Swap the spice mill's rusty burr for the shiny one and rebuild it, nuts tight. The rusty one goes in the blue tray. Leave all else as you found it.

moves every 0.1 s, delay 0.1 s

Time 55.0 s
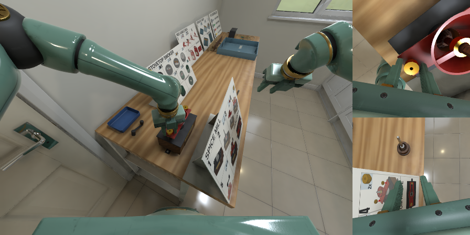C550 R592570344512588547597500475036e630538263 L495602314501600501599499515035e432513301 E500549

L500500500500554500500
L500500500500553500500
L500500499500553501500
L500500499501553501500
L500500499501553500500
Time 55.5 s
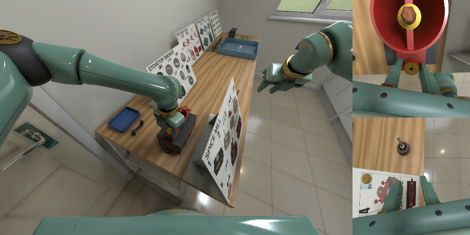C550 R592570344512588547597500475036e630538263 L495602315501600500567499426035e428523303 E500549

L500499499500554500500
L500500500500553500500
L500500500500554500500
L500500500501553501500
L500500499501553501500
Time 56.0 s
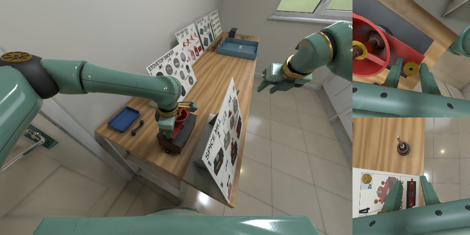C550 R592570344512588547597500475036e630538263 L495602315502600500476500403035e425532304 E500549

L500500499500553500500
L500500499500554500500
L499500500501553500500
L500500500501554500500
L500499500500550500500
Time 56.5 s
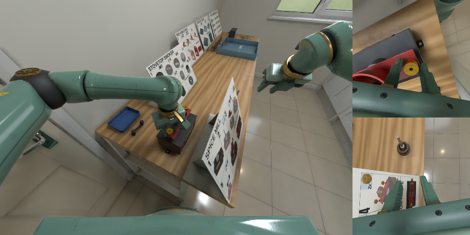C550 R592570344512588547597500475036e630538263 L495602315501600500406501466035e424540303 E500549

L500499499500532500500
L500500499
hold
L500500500500500500465
hold
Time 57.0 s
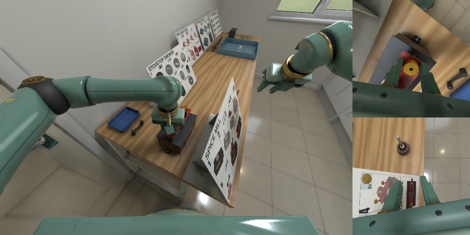C550 R592570344512588547597500475036e630538263 L495602315501600500401501514035e423544303 E500549

hold
hold
L500499499500496500500
L500499499500477500500
L500499499500457500500
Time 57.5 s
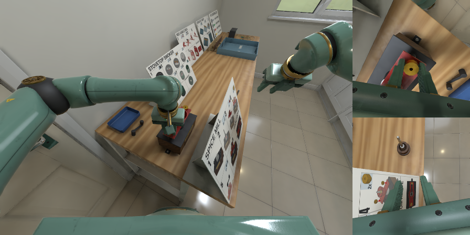C550 R592570344512588547597500475036e630538263 L495602315501600500400501509027e423544303 E500549

L500499499500446500500
L500499499500444500500
L500499499500443500500
L500500499500444500500e503488501
L499500499500444499500
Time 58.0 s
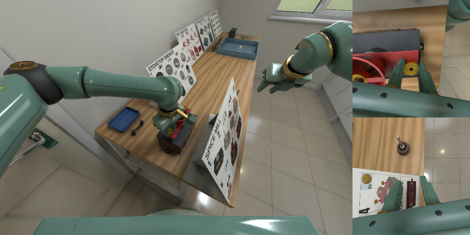C550 R592570344512588547597500475036e630538263 L495602315501600501438501422027e424535303 E500549

L499500499500445499500
L499500499500444499500
L499500499499444500500
L499500499499444500500
L499500499500445500500
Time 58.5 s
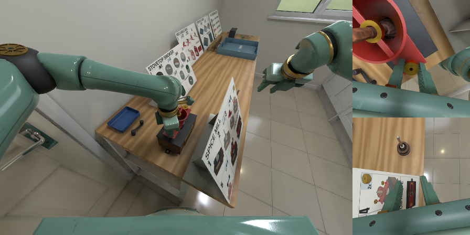C550 R592569344512588547597500475036e630538263 L495602315501600501533500406027e426528303 E500549

L499500499500445499500
L499500499499444499500
L499500499499444499500
L499500499499445500500
L500500499500444500500
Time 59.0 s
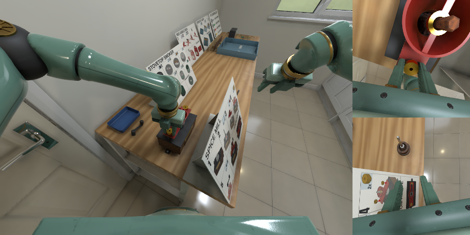C549 R592569344512588547597500475036e630538263 L495602315501600501598499478027e429518302 E500549

L500499499500448500500
L499496499500467499500
L500493499500488499500
L500494499500498500500
hold
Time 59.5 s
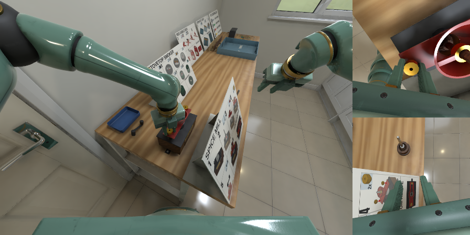C550 R592569344512588547597500475036e630538263 L495600314501600501593498538027e433511301 E500549

L500499500
hold
L498499500500501500500
L492499500500508500500
L485500501500517500500
L475501501500527500500
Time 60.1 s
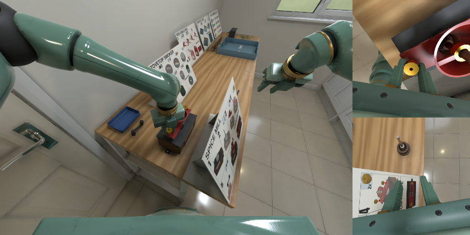C550 R592569344512588547597500475036e630538263 L494600315501600501594499534027e431511301 E500549

L466503502500535500500
L460505502499541501500
L459508502500544501500
L459512502500547501500
L461516502500547501500
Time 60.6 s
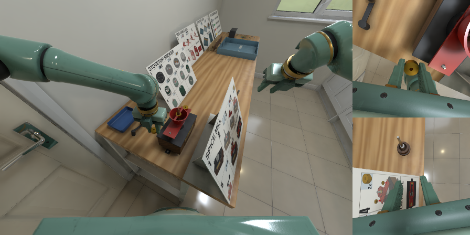C550 R592569344512588547597500475036e630538263 L477602316501600500595499470027e412519298 E500549

L464520502500546501500
L467526501500546501500
L474531501500546501500
L481535501500544500500
L488536500500538500500
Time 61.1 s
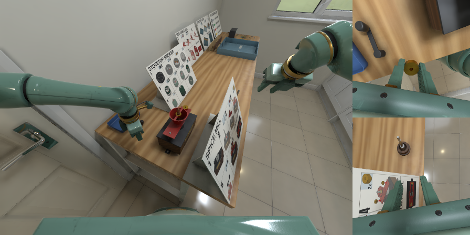C549 R592569344512588547597500475036e630538263 L459615318500600500540500408027e397533292 E500549

L493533499500530500500e499521498
L497527499500517500500e504516501
L499521500501506500500e504512501
L500516499
L500511499
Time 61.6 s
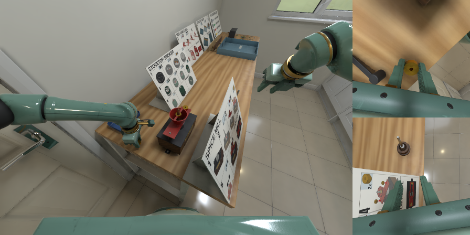C550 R592570344512588547597500475036e630538263 L455631318500600500497500400027e396544291 E500549

L500506499500500500500
hold
hold
L500504500500500500511
hold
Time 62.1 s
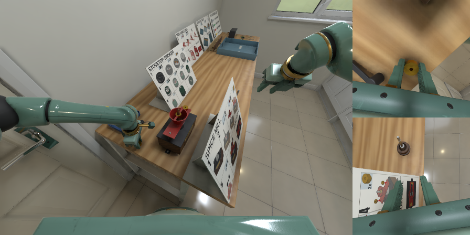C549 R592570344512588547597500475036e630538263 L455633318500600500497500400027e396546291 E500549

hold
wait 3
L501490500
L501477501500503500500
L504461503500516500500
L509452504500529500504
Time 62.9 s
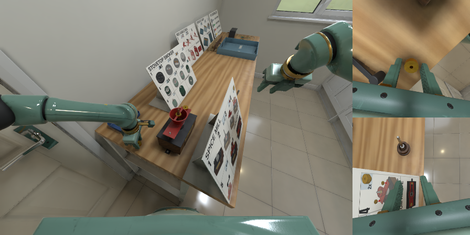C550 R592570344512588547597500475036e630538263 L455629318500600500495500400038e396543291 E500549

L515447508500536500500
L520448511499539500500
L526451515499540500500
L531453517500541500500
L534459519500540500500
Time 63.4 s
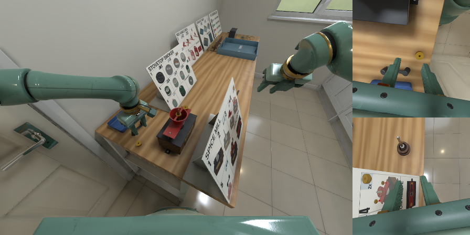C550 R592570344512588547597500475036e630538263 L464603323501600500437501423042e400531294 E500549

L537462521500540500500
L541466523500540500500
L543470524501540500500
L545475525501541500500
L546481525501540500500
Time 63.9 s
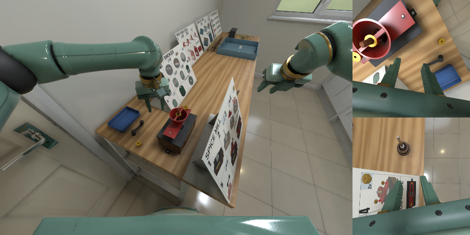C550 R592570344512588547597500475036e630538263 L484584334500600500401500485042e419526302 E500549

L548490526501540500500
L548499527501540499500
L540514522501537499500
L530526516501533500500
L518528511501527500500
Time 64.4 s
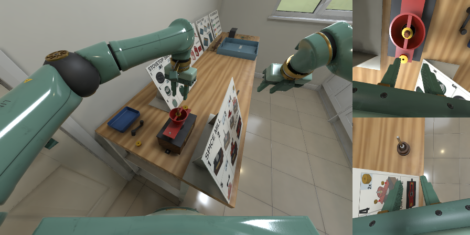C550 R592570344512588547597500475036e630538263 L508581347501600500416501555042e449532305 E500549

L509522506501518500500
L503513503502509499500
hold
L499500500501500500500
L499500500
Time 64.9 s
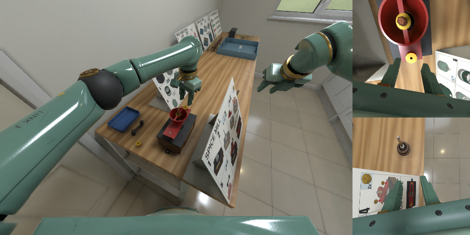C550 R592570344512588547597500475036e630538263 L514590350502600500436501577042e457539303 E500549

hold
L500501500
L500508500
L501516500e501506499
L501521500501500500500e501508500
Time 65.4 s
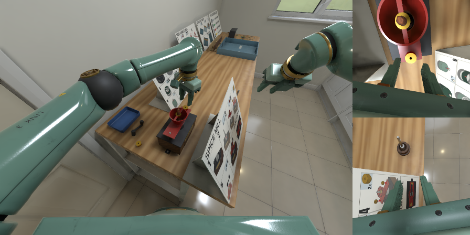C550 R592570344512588547597500475036e630538263 L514592350501600501436500577042e458540303 E500549

L501521500
L500519500
L500514500
L500507500
L500502500
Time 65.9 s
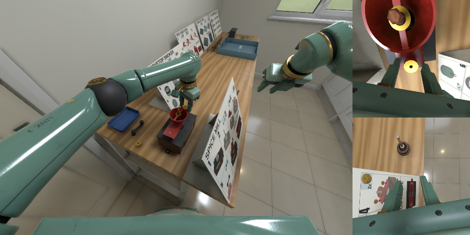C550 R592570344512588547597500475036e630538263 L514601350501600501436500577042e459545302 E500549

hold
L500499499500500500460
L500499499500500500460
L500499500500500500460
hold
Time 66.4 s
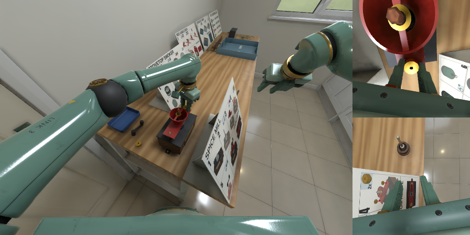C550 R592570344512588547597500475036e630538263 L514602350501600501436500577025e459545302 E500549

hold
hold
L500499500500477500500
L500499500500454500500
L500499500500443499500
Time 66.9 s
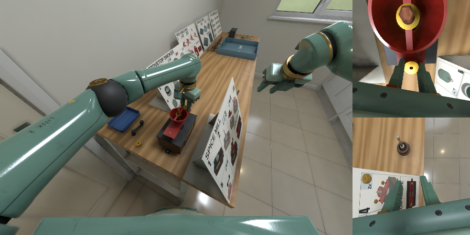C549 R592570344512588547597500475036e630538263 L514602350501600501421500561025e459545302 E500549

L500500500500442499500e499492501
L500500500500442499500
L500500500501443499500
L500500500501443499500
L500500500501443499500
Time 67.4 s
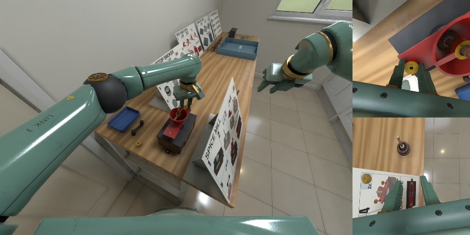C549 R592570344512588547597500475036e630538263 L514602350500600501407501462025e459542303 E500549

L501500500501442499500e500491500
L501500500501443499500
L501500500501443498500
L501500500501442498500
L501500500501443499500e501491500
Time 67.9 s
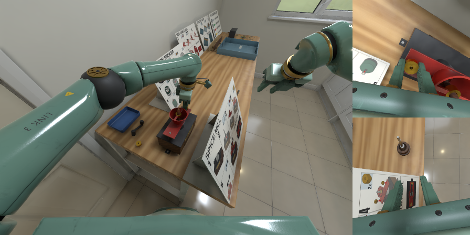C549 R592570344512588547597500475036e630538263 L514602350501600501487501401025e460538303 E500549

L501500500501443499500
L501500501501443499500
L501500501501442499500
L501500501501443499500e502490499
L500500501501442499500
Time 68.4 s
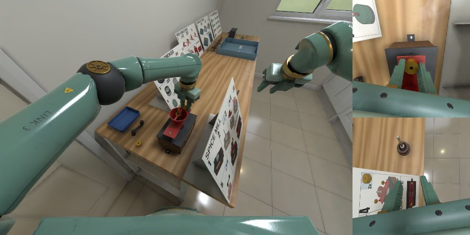C549 R592570344512588547597500475036e630538263 L514602350501600500580500440025e461535303 E500549

L500500501501443499500e499496500
L500500501501443499500
L500500501501443499500e499501501
L500500501501443499500e499503502
L500500501501443499500
